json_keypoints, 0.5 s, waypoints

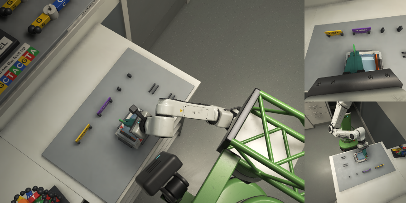R 743 20 117, 68 8 -73, 12 -99 0, 3. Base. Camera 439 283 1303, 21 -31 -93, -83 -55 -1
{"arm": {"points": [661.1, 9.9, 204.9, 741.2, 31.2, 117.4, 744.0, 8.5, 117.4]}, "base": [0.0, 0.0, 0.000]}

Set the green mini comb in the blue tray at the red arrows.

{"arm": {"points": [647.3, 32.8, 191.8, 728.9, 43.0, 103.8, 728.9, 22.8, 103.8]}}
